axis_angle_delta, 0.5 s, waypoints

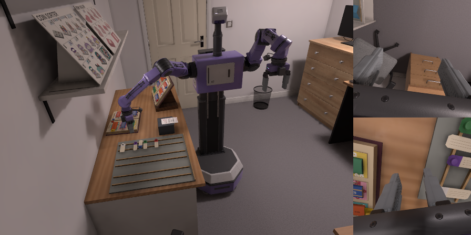R 271 -663 78, 0 0 -100, 94 33 0, 39. L 589 139 410, 0 0 -100, 0 100 0, 94. Base. Camera 1563 -453 884, -86 7 -51, 13 99 -8

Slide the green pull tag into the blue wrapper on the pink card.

right position: 4.5 5.2 0.0; rotation: 0.00 0.01 1.00 42.7
left position: 0.0 0.0 0.0; rotation: -0.85 -0.37 0.37 0.1
base: 0.0 0.0 0.0
